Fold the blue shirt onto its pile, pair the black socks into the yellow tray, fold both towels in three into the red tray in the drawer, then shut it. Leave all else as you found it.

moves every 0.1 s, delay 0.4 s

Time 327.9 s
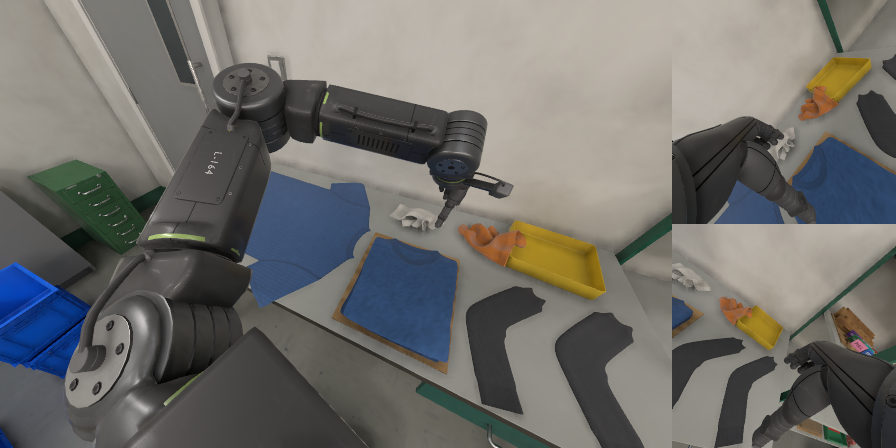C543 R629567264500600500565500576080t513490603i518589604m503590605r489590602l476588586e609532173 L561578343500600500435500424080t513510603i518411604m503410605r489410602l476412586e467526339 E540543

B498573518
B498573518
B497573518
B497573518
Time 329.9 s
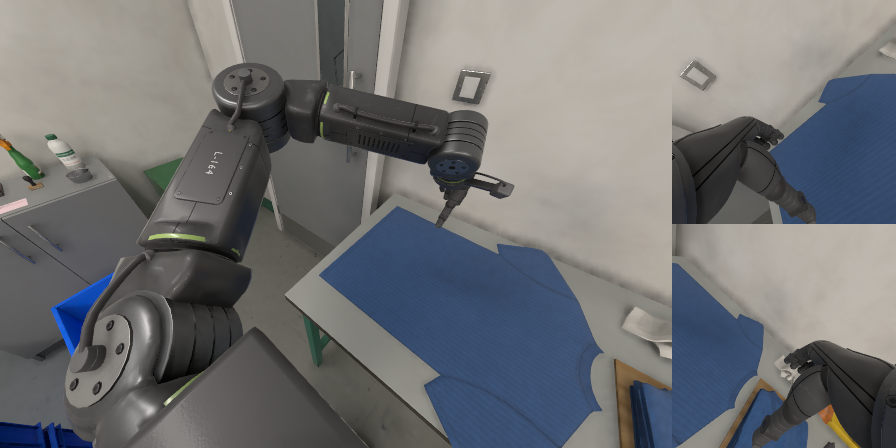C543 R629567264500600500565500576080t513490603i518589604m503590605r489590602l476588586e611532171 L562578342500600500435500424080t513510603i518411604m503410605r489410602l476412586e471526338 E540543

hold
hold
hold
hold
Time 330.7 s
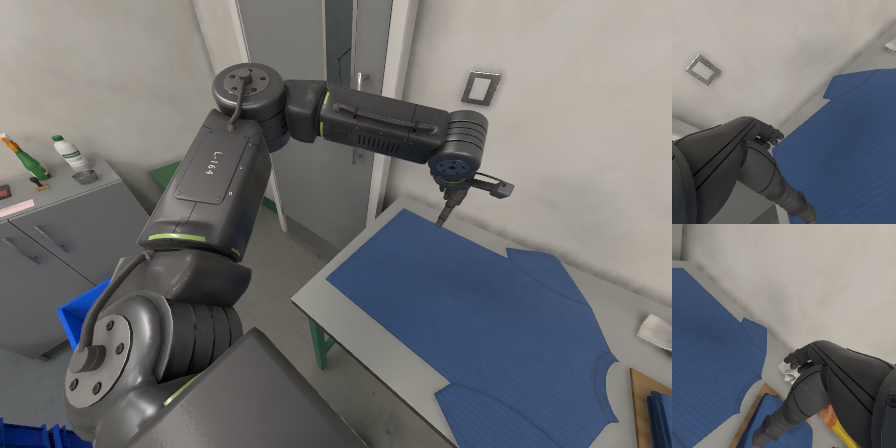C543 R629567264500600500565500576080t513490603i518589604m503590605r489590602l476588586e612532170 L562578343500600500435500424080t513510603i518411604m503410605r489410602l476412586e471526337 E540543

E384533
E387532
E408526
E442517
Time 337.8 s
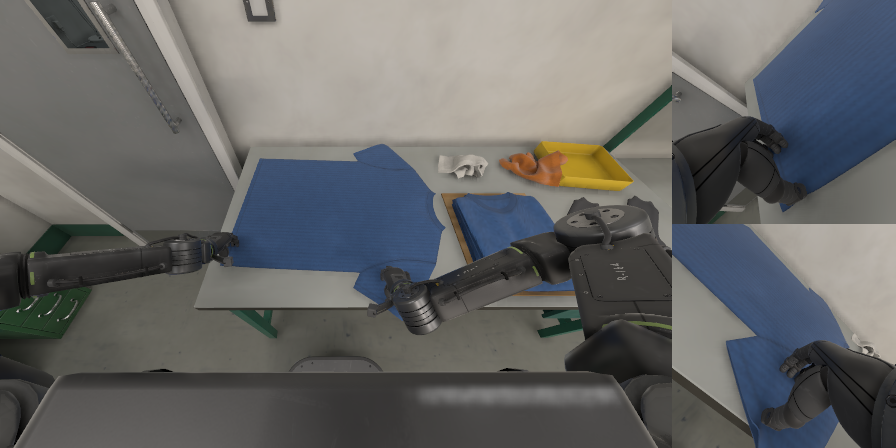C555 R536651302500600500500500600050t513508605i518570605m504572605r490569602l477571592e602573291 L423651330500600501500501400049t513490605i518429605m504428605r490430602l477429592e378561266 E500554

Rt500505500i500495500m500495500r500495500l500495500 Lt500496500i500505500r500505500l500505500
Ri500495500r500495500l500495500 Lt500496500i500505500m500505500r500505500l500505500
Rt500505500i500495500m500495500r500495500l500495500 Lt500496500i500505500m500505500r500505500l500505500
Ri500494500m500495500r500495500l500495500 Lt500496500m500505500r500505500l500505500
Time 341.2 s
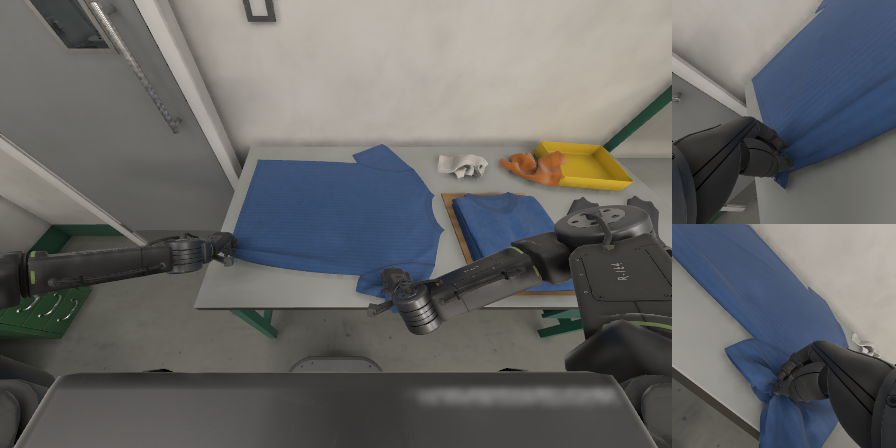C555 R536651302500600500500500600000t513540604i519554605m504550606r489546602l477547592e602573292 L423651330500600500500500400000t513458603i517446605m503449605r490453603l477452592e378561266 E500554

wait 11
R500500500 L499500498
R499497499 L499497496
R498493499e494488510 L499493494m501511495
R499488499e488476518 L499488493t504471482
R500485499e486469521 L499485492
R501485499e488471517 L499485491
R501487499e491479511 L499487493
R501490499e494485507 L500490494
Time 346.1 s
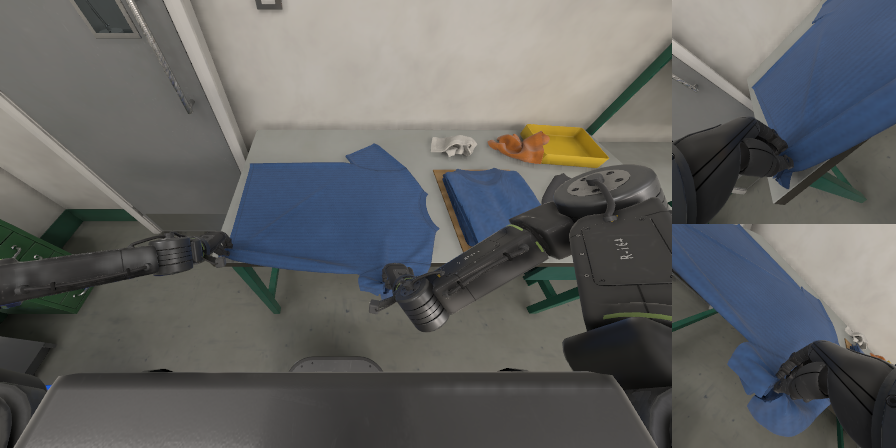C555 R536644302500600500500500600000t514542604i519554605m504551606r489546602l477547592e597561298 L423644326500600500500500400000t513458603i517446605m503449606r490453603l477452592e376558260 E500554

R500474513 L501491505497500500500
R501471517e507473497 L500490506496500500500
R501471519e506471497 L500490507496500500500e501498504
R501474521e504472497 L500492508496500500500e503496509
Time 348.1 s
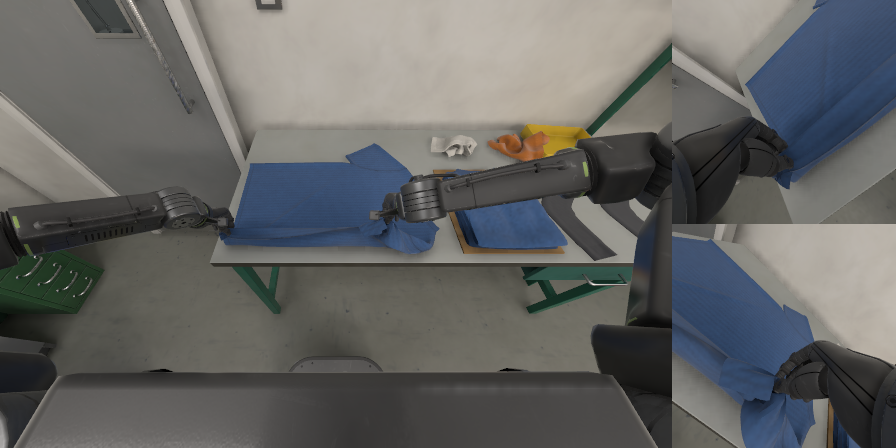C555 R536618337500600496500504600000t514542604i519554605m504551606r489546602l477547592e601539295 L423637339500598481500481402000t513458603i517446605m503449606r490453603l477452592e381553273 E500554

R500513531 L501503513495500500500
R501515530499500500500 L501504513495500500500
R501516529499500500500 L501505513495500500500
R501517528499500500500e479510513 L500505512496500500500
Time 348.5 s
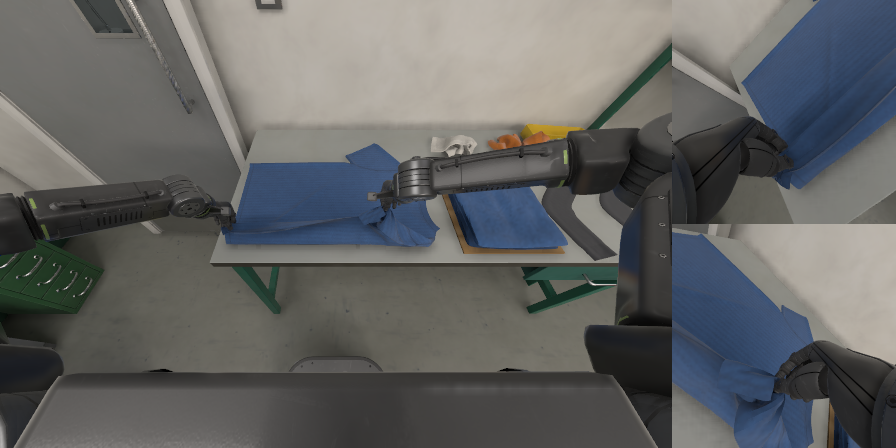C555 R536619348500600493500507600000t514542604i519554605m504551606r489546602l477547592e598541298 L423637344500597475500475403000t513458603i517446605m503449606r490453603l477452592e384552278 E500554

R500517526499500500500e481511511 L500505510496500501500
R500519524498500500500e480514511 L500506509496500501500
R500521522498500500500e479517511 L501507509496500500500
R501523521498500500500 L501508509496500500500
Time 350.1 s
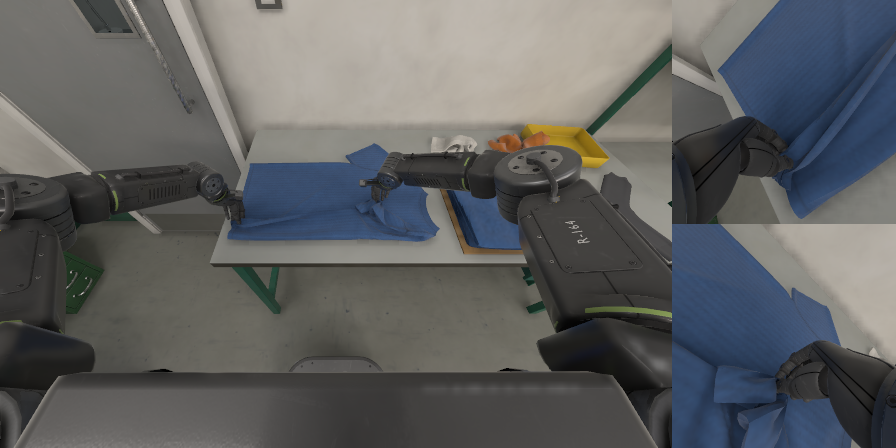C555 R536645377500599483500517599000t514542604i519554605m504550606r489546602l477547592e576560308 L423647356500591458500458409000t513458603i517446605m503450606r490453603l477452592e398558292 E500554

hold
hold
hold
L500499499499500500500
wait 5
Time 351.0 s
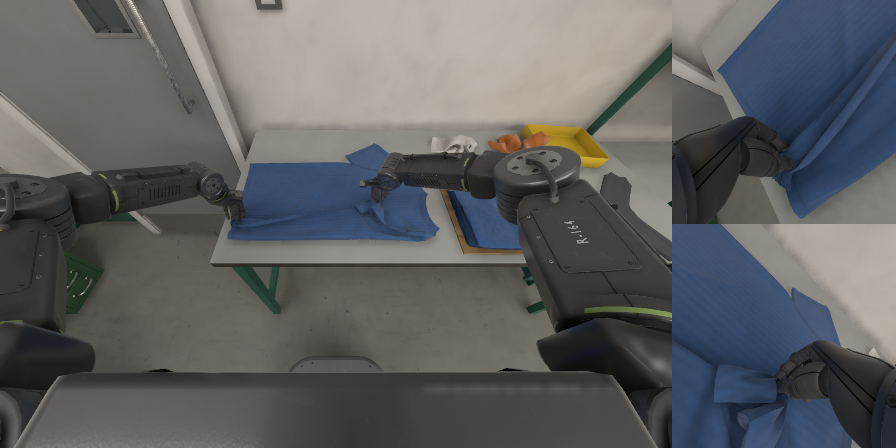C555 R536645377500599483500517599000t514542604i519554605m504550606r489546602l477547592e576560308 L423647356500591458500458409000t513458603i517446605m503450606r490453603l477452592e398558293 E500554

R500504500 L501502500
R500507501 L501505500
R501507501
R501504500 L501502500
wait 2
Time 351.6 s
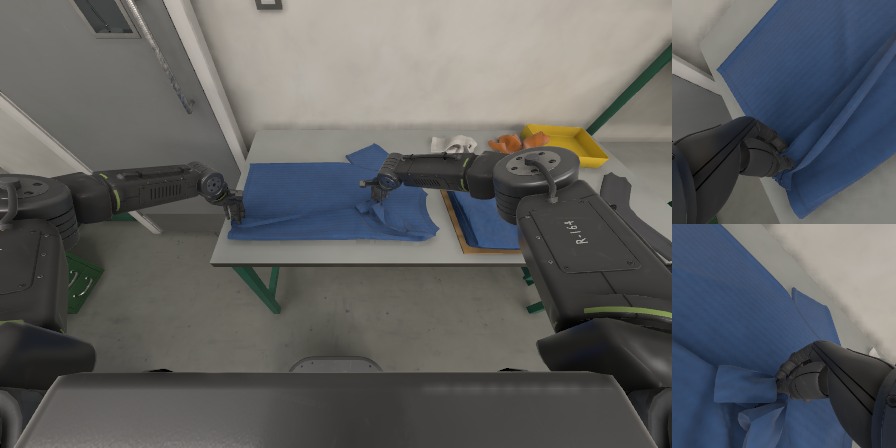C555 R536646377500599483500517599000t514542604i519554605m504550606r489546602l477547592e575561308 L423647356500591458500458409000t513458603i517446605m503450606r490453603l477452592e398559293 E500554

hold
Rt503530482
Rt502520490i498490497m500494497r500505501l499505501 Lt503481490i500510497m500505498r499495501l499495501
Rt499492500i499505501m499509500r500518502l498515502 Lt500509500i500495500m500490500r499483501l498484502
Rt499468502i499519501m500518500r500528500l499525500 Lt499533502i500481501m500482500r500473500l498477501
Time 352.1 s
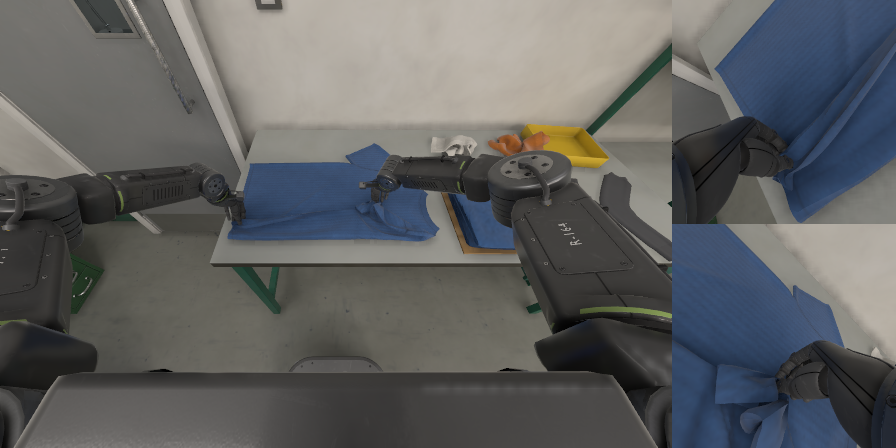C555 R536647378500599483500517599000t514542604i519554605m504550606r489546602l477547592e574562308 L423648356500591458500458409000t513458603i517446605m503450605r490453603l477452592e399560293 E500554

Rt499460501i499521500m500523500r501522499l501521499 Lt499540501i500478501m500477500r500479499l501479499
Ri500517499m500517499l502515497 Li500482500m500483500r501488499l500486497
Ri500507499m500510499r500506499l502508498 Lt500516498i500488499m500490499r500493499l502493498
Rt500495499 L500501499t500505499i500489499m500493500
Rl500503499 Lt500501500i500490499m500493500
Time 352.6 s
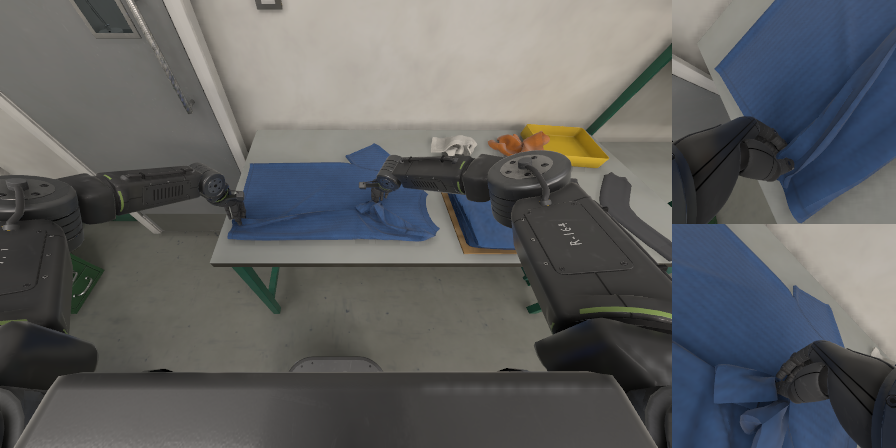C555 R536647378500599483500517599010t514535604i518560606m503558606r489561604l475561594e574562308 L423648356500591458500458409011t513466604i518441605m503442606r489439604l475437594e399560293 E500554

Li500490499
Li500489499m500493500
Li500489499
hold
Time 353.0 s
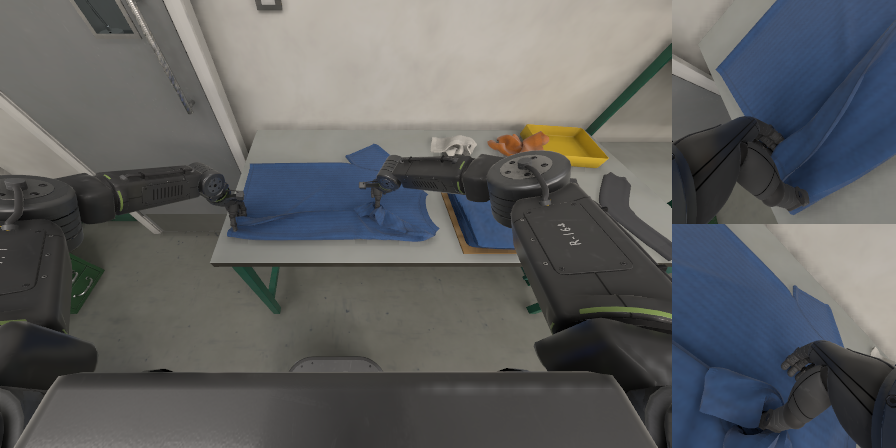C555 R536647378500599483500517599060t513503605i518576605m503575605r490575602l477576591e574563309 L423648357500591458500458409056t513497604i517429605m503427605r490425602l477424591e399559294 E500554

Li501489499m500494500
Li501489499
Li501488499
Lm500495501
Li501488498
hold
Li501488498
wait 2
R499500500
hold
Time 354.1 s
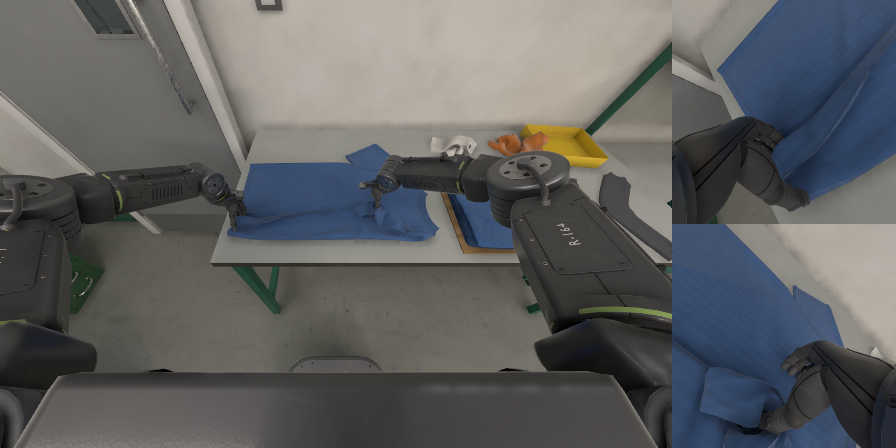C555 R536647378500599483500517599060t513503605i518576605m503576605r489576602l477577591e574563309 L423647357500591458500458409060t512497605i518425605m503424605r489424602l477423591e398559294 E500554

Lm500496501
hold
Li500488498
Li500489498m500496500
L500503499501500500500
R500499499502500500500 L500501499504500500500
R500499499505500500500 L500498498508500500500
R500498499508500500500 L499495498512500500500
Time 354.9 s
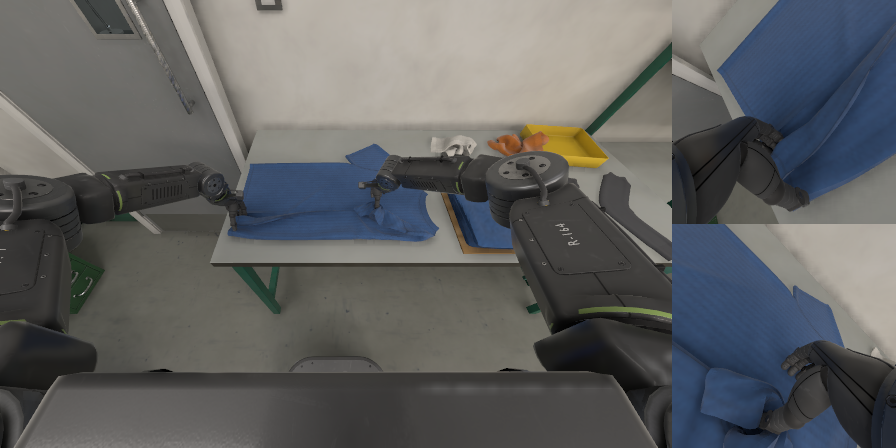C555 R536647378500599483500517599060t513503605i518576605m503576605r489576602l477577591e573563309 L423647357500591458500458409061t512497605i518424605m503424606r489424602l477423591e398559294 E500554

R501498499511500500500 L500493498516500500500i500494499m500499500
R501497499512500500500 L500492498519500500500i500501500m500502500
R501497499512500500500e506498498 L501493498520500500500i500508502m500503500
R501497499512500500500 L502496499520500500500i500510502m500503500
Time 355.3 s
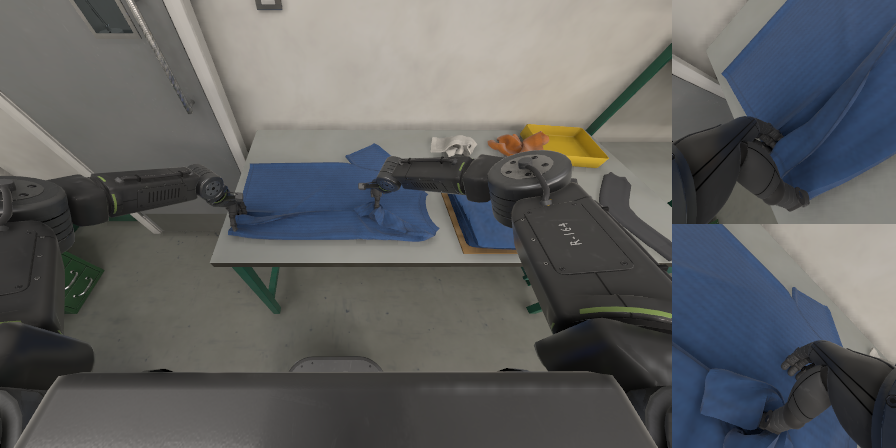C555 R536647378500599486500514599060t513503605i518576605m503576605r489576602l477577591e574562308 L423647357500593464500464407065t512497605i518417604m503421605r489424602l477423591e397559292 E500554

R501498501513500500500 L502498502520500500500
R501498503513500501500 L502500505521500500500i500504500
R502498505513500501500 L501501507520501500500
R503498506512500500500 L501501510518501500500e497518491
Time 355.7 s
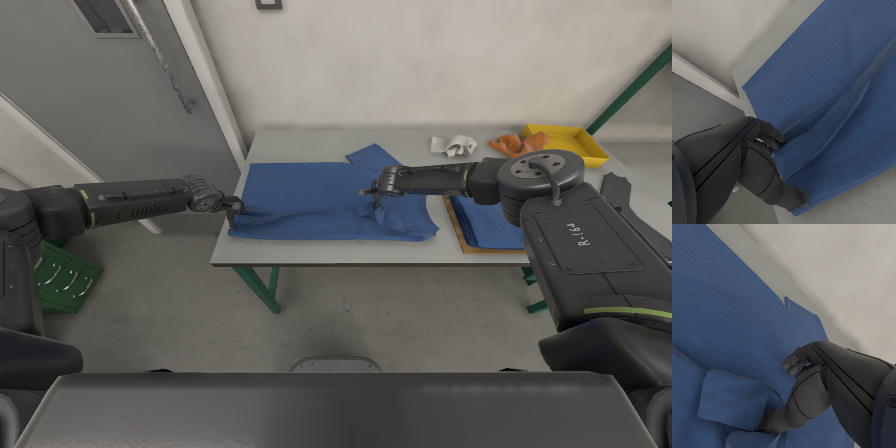C555 R536647379500600498500502600060t513503605i518576605m503576605r489576602l477577591e577561307 L422645357500598482500482402065t512497605i518417604m503422605r489424602l477423591e391557286 E500554

R503499508510500500500 L500501513514500500500e502513499
R502499512507500500500 L500501517509500500500
R502500516505500500500 L501500522
R502499519 L501500526
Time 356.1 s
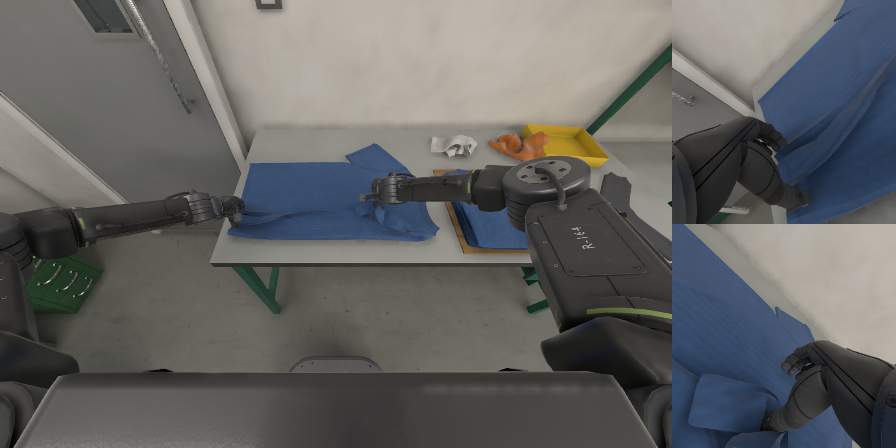C555 R536646381500599514500486599060t513503605i518576605m503576605r489576602l477577591e580563306 L423645360500600508500508400060t512497605i518425605m503424605r489424602l477423591e387562281 E500554

R502499521503500500500 L501499528
R502499521503500500500 L500499529
R501499521503500500500 L500499529500500500500
R501499520503500500500 L500499529
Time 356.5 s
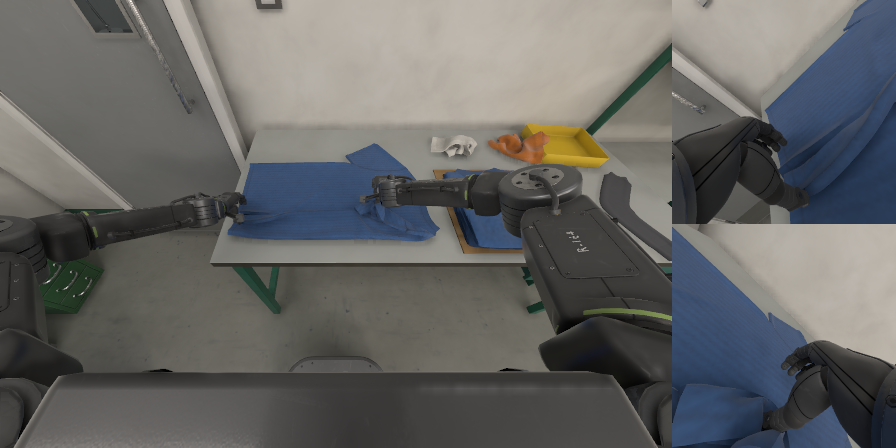C555 R537646385500598522500478598060t513503605i518576605m503576605r489576602l477577591e580566306 L423646366500599517500517401060t512497605i518425605m503424605r489424602l477423591e389565282 E500554

R501499518503500500500e479505504 L501498527
R501499514e482505503 L501498524
R501496511502500500500e486503502 L501495521
R501491508e491501503 L501492519
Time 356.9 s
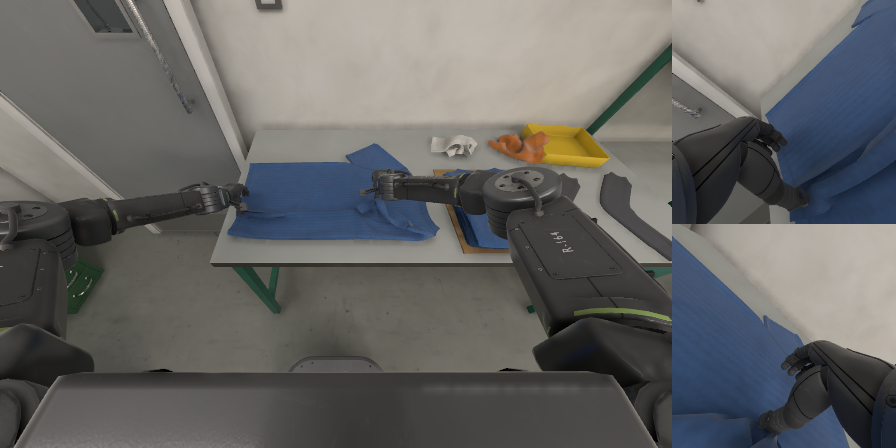C555 R537646393500597525500475597060t513503605i518576605m503576605r489576602l477577591e575568307 L423646377500599517500517401060t512497605i518425605m503424605r489424602l477423591e394565288 E500554

R501485507e494493503 L501486517
R501479506 L500481516
R501473505 L499475515
R501468503 L499472513e507486507
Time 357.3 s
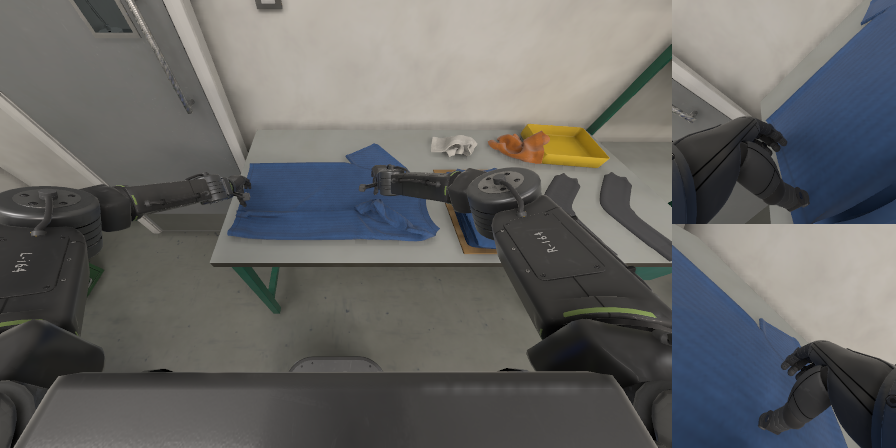C555 R537645398500596527500473596060t513503605i518576605m503576605r489576602l477577591e570570308 L423646385500599517500517401060t512497605i518425605m503424605r489424602l477423591e401565294 E500554

R500467502 L500471510e503489504
R501471501 L500475507e501492501
R500478500 L501480505
hold
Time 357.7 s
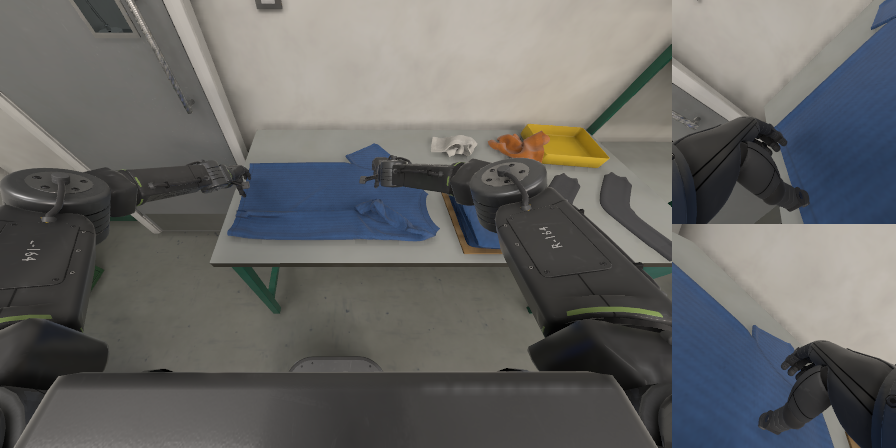C555 R537638401500596528500472596060t513503605i518576605m503576605r489576602l477577591e570566309 L422640391500599517500517401060t512497605i518425605m503424605r489424602l477423591e406561298 E500554

L501495500
R501498498
R501499498
hold
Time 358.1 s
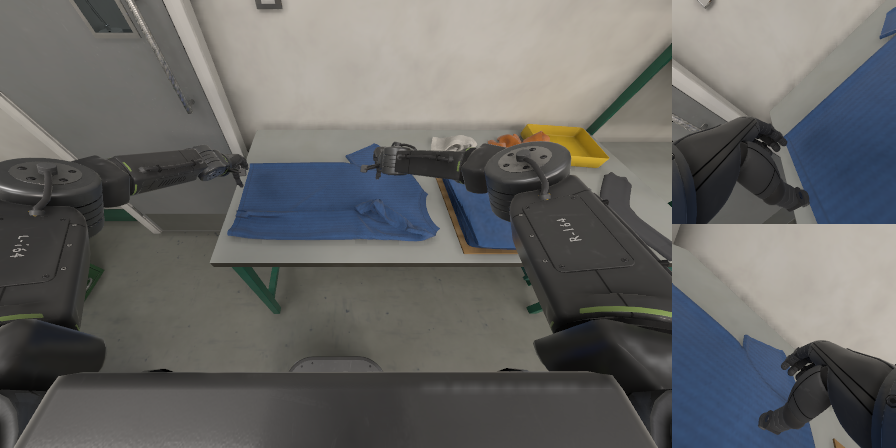C555 R537630402500596528500472596060t513503605i518576605m503576605r489576602l477577591e572559309 L422632394500598517500517402060t512497605i518425605m503424605r489424602l477423591e406557299 E500554

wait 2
L501499497
R501499497
L501499497
L501499497
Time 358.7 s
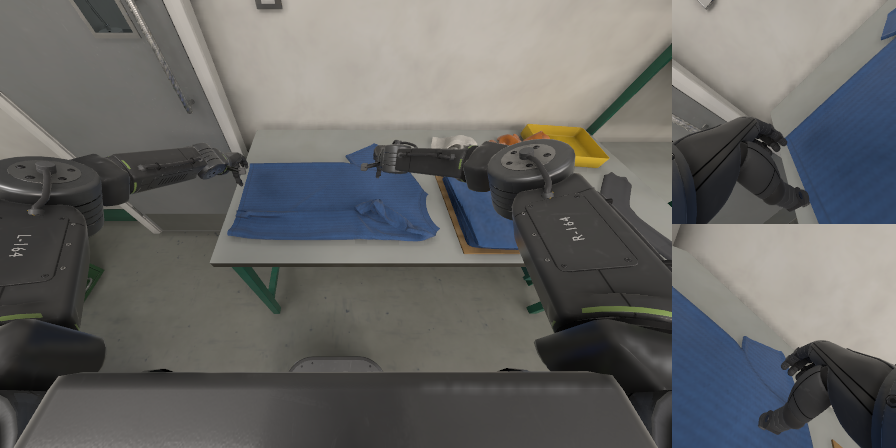C555 R537629402500596528500472596060t513503605i518576605m503576605r489576602l477577591e573559309 L422631394500598517500517402060t512497605i518425605m503424605r489424602l477423591e406557299 E500554

hold
hold
hold
B501500500
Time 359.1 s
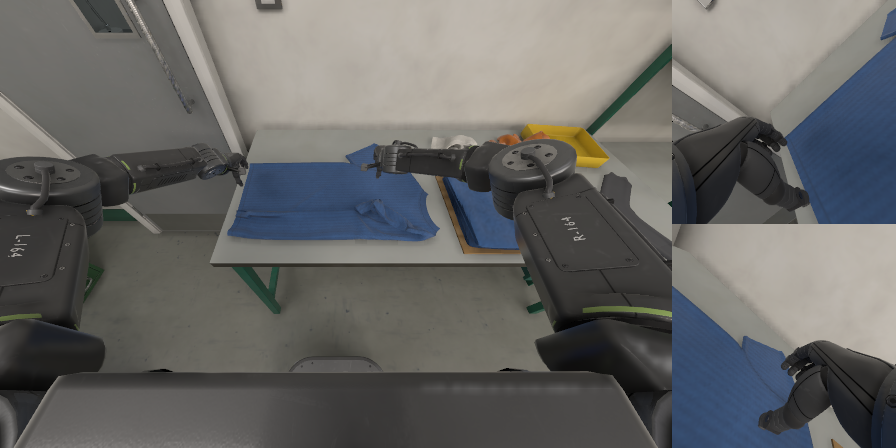C555 R537629401500596528500472596060t513503605i518576605m503576605r489576602l477577591e573558309 L422631394500599517500517401060t512497605i518425605m503424605r489424602l477423591e406557299 E500554

B507500500
B515500500
B524500500
B532500500
B539500500
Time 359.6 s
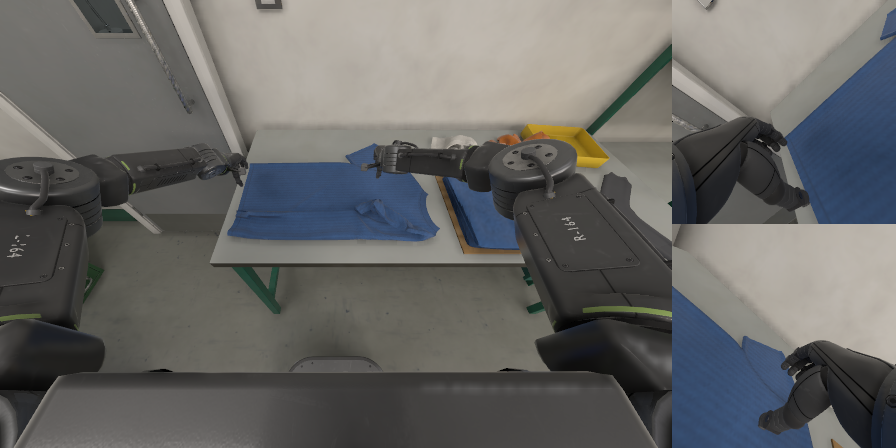C555 R537629401500596528500472596060t513503605i518576605m503576605r489576602l477577591e573558309 L422631394500598517500517402060t512497605i518425605m503424605r489424602l477423591e405557299 E500554

B544500500
B548500500
B550500500
B550500500
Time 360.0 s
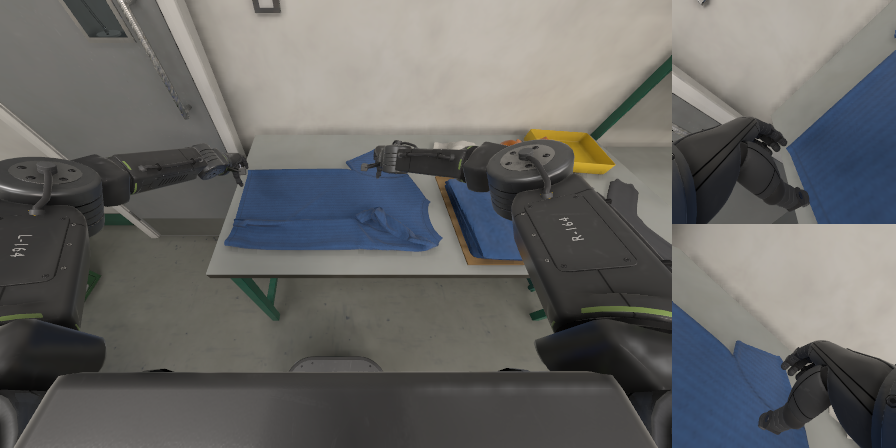C555 R537629402500596528500472596060t513503605i518576605m503576605r489576602l477577591e572559308 L422631395500598517500517402060t512497605i518425605m503424605r489424602l477423591e406557297 E500554

B549500500
B546500500
B541500500
B535499500
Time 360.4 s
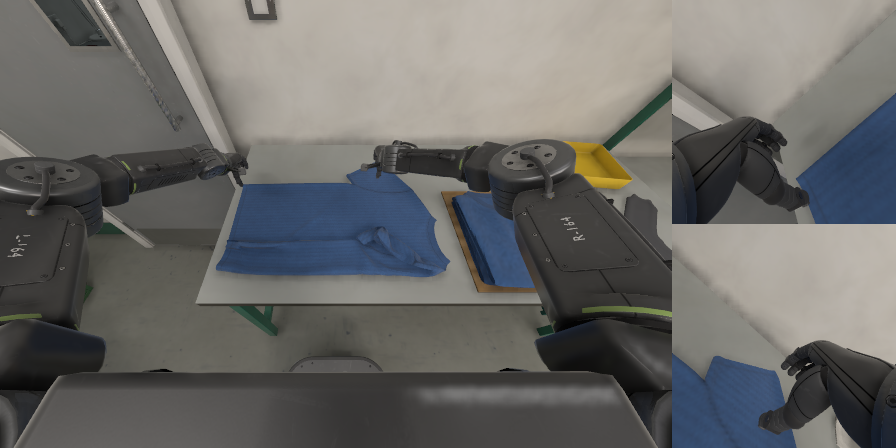C555 R537629401500596528500472596060t513503605i518576605m503576605r489576602l477577591e573559309 L422631394500599517500517401060t512497605i518425605m503424605r489424602l477423591e406557299 E500554

B528499500
B520500500
B511501499
hold
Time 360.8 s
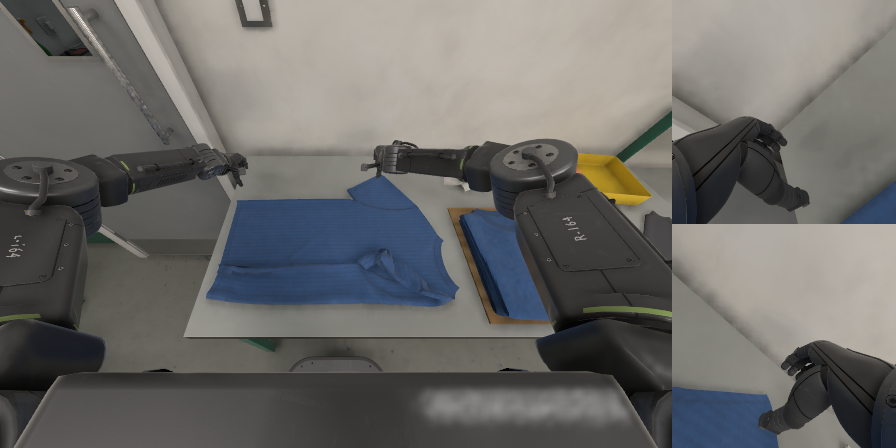C555 R537629401500596527500473596060t513503605i518576605m503576605r489576602l477577591e573558306 L422632393500599517500517401060t512497605i518425605m503424605r489424602l477423591e405557296 E500554

hold
hold
hold
hold
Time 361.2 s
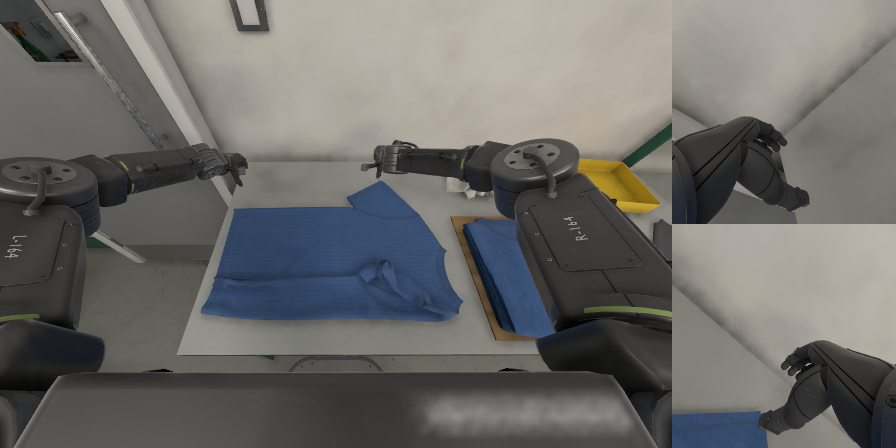C555 R537629401500596527500473596060t513503605i518576605m503576605r489576602l477577591e573558308 L422631393500599517500517401060t512497605i518425605m503424605r489424602l477423591e405557297 E500554

hold
hold
hold
hold
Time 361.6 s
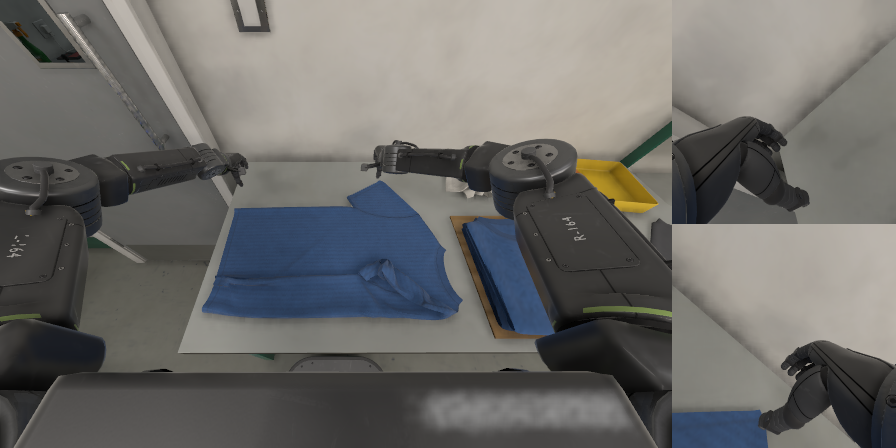C555 R537628401500596528500472596060t513503605i518576605m503576605r489576602l477577591e573558310 L422631394500598517500517402060t512497605i518425605m503424605r489424602l477423591e405557299 E500554

hold
hold
hold
R501503498e497506500 L501503498e502506502
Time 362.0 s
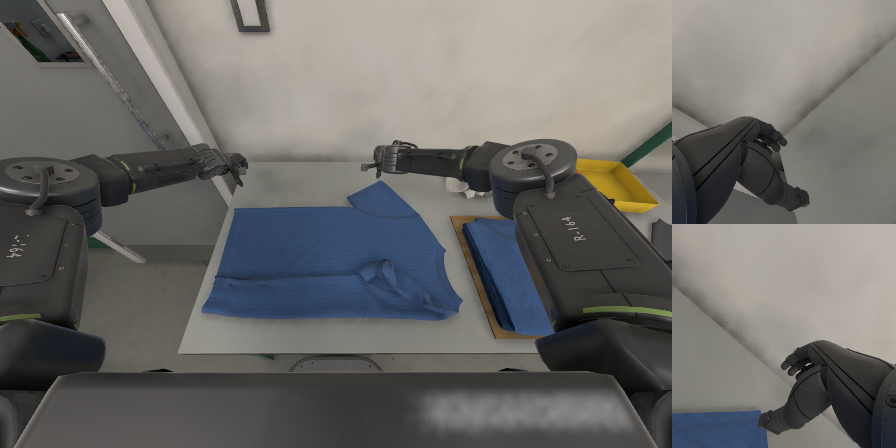C555 R537629401500596528500472596060t513503605i518576605m503576605r489576602l477577591e573558309 L422631394500599517500517401060t512497605i518425605m503424605r489424602l477423591e405557299 E500554

R501511498e497514500 L501511498e503513502
R501521498e496523500 L501521498e504521502
R500525499e496526501 L501525498e504525502
R500527499e496528501 L501527498e503528502
R500526499e497528501 L501525498e502528501
R500520498e499525501 L501520498e501525501
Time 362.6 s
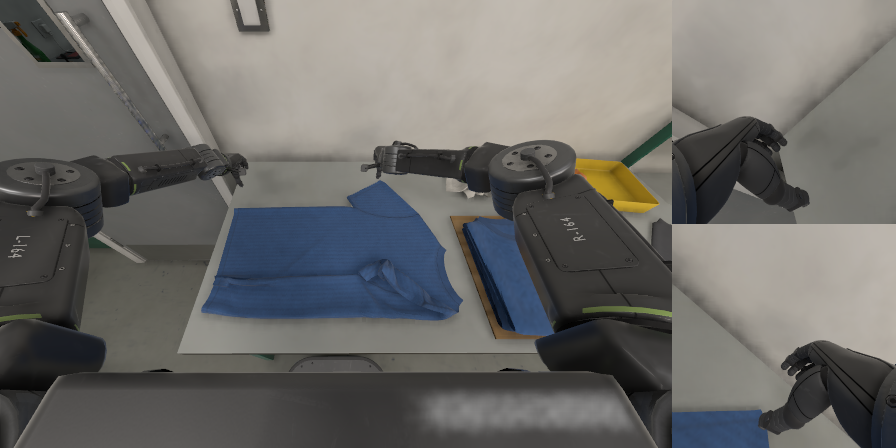C555 R537629401500596528500472596060t513503605i518576605m503576605r489576602l477577591e573559309 L422632394500598517500517402060t512497605i518425605m503424605r489424602l477423591e405558299 E500554

R500511498 L501511498
R501504498 L501504498
hold
hold
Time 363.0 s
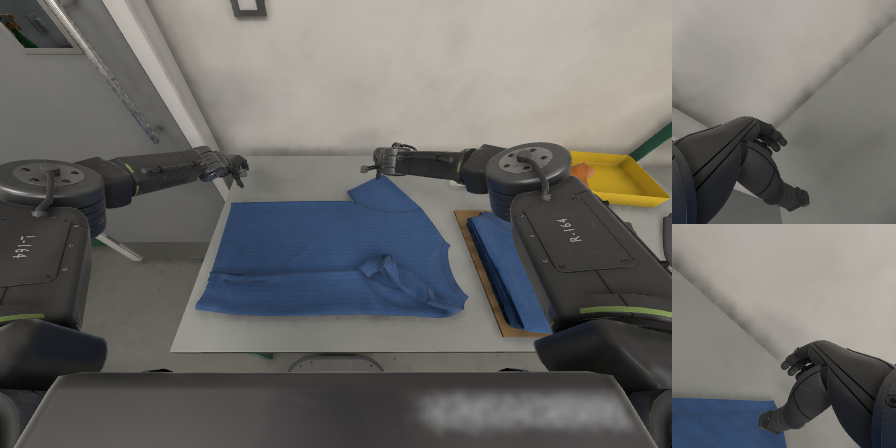C555 R537631401500596527500473596060t513503605i518576605m503576605r489576602l477577591e572561309 L422633394500599517500517401060t512497605i518425605m503424605r489424602l477423591e406559299 E500554

hold
hold
R501501498498500500500t500502500i500496500m500497500r500497500l500497501 L500500492499500500500t500498500i500503500m500503500r500503500l500502501
R503502498496500500500t500505500i500494500m500495500r500495500l500495501 L500501485498500500500t500496500i500505500m500505500r500505500l500505501
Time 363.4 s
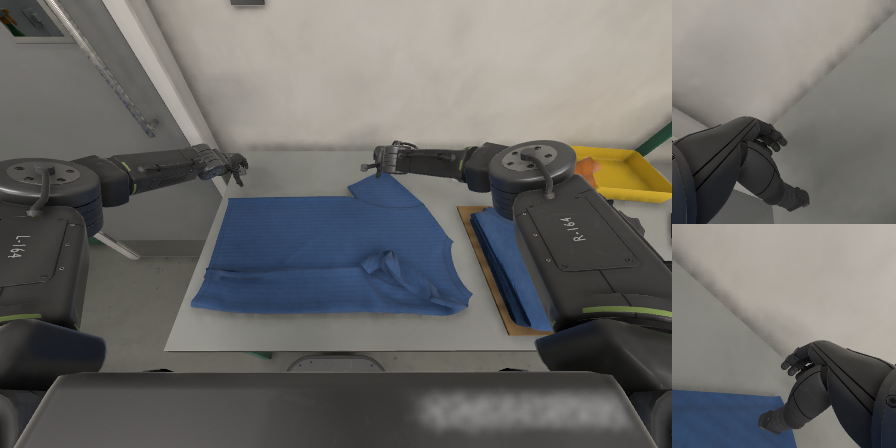C555 R537629401500596528500472596060t513503605i518576605m503576605r489576602l477577591e573559309 L422632394500598517500517402060t512497605i518425605m503424605r489424602l477423591e405557299 E500554

R505504497493500500500i500494500m500495500l500495501 L499502475496500500500t500496500i500505500r500505500
R505506496491500500500t499504500i500496500m500495500r500496500l500497500 L499503468494500500500t500496500i500504500m500505500r500505500l500504500
R506507495489500500500t500503500m500499500l499500499e492505502 L498504464493500500500t500496500
R506507495488500500500t500512499i500493500m500497500l499502498e492508501 L498504462492500500500i500502500m500501500
R506508495488500500500t500501500i500499500m500499500 L498504462492500500500t501487499i500507500m500503499
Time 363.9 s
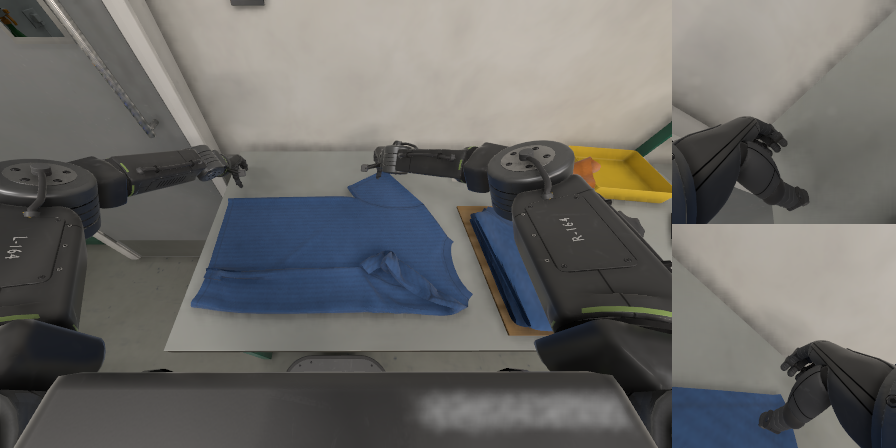C555 R538630401500597526500474597055t513505605i518573605m503573605r489573602l477574592e572559309 L422632392500599516500516401057t513496605i518427605m503426606r489426602l477425592e404557298 E500554

R506507495489500500500l500502499 L498504462492500500500t500499500i500501500m500501500e485493487
R505506496490500500500i500503500l500501499 L498503468493500500500t500501500i500499500e488494488
R504505496492500500500t500498500 L499503474494500500500e492495492
L500501484e497496497
